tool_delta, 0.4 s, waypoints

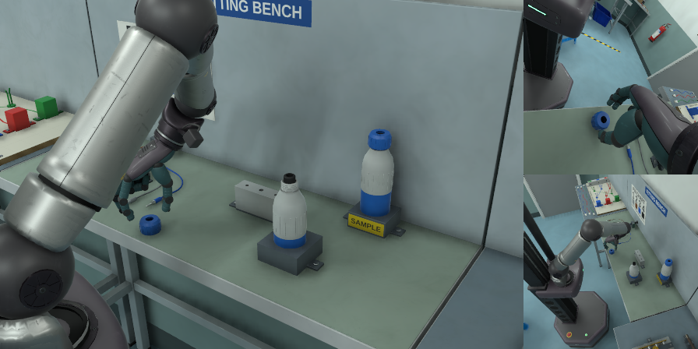R -235 555 953, 0 100 0, -95 0 -31, 53, tips 15 13 124, 24 81 125, 7 81 126, -10 40 66, -21 39 60. Base. Camera 604, -1 45 89, 100 3 0

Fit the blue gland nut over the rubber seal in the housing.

R500500527500501501487t500507500i500494500m500493500r500500500l500500499
